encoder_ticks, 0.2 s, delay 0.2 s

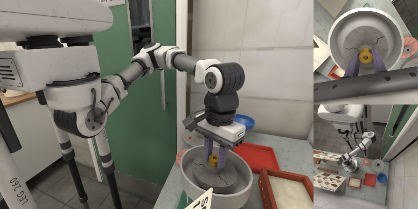R joints -85 108 82 130 71 84 -105, 582 108 203, 0 0 -100, -87 50 0, 30. Torso joints 653. Base. Camera 595 -263 513, -40 83 -38, 91 42 -5
1076,3280,2982,3523,2854,3005,858,30,653,0,0,2048

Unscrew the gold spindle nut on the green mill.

1072,3310,2995,3523,2838,2975,339,0,654,0,0,2048
